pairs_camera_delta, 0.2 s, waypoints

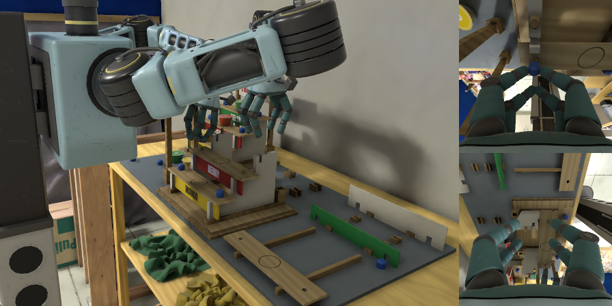R 81 -57 936, -2 95 31, -84 15 -52, 46, tips 19 -31 131, 19 31 131, -19 31 131, -19 -31 131. L -88 -47 1105, -25 95 17, 54 28 -80, 14, tips 19 12 130, 19 -17 130, -19 -5 131, -19 6 131. Base. Camera 477, 3 -95 -31

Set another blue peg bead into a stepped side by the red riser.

R: position x=+0 y=+0 z=+0 grip=+1 thumb thumb_x=+0 thumb_y=+0 thumb_z=+0 index index_x=+0 index_y=+0 index_z=+0 middle middle_x=+0 middle_y=+0 middle_z=+0 ring ring_x=+0 ring_y=+0 ring_z=+0 | L: position x=+0 y=+5 z=+2 rotation rx=+0.0 ry=+0.1 rz=-0.5 grip=-14 thumb thumb_x=+0 thumb_y=-9 thumb_z=-4 index index_x=+0 index_y=+15 index_z=-6 middle middle_x=+0 middle_y=+16 middle_z=-8 ring ring_x=+0 ring_y=-16 ring_z=-8 | base forward=+0 left=+0 turn_left=+0.0
